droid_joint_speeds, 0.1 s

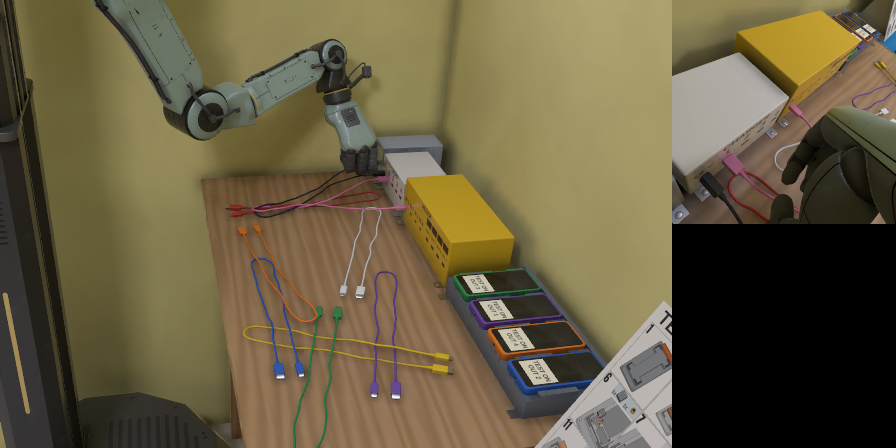R joints -30 20 84 -26 -101 102, 597 207 75, 8 25 -97, 28 -94 -21, 4, tips 22 39 129, 24 73 131, 8 52 90, -13 48 80. Torso joints 730. Base. Camera 158 -1333 830, 22 84 -49, 97 -22 5

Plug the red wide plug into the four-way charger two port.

[0.02, -0.44, 0.59, 0.12, 0.34, -1.15, 0.96, 0.000, 0.000, 0.000, 0.000, 0.000, 0.000, 0.000, 0.000, 0.000, 0.000, 0.000, 0.000, 0.000, 0.000, 0.000, 0.00]
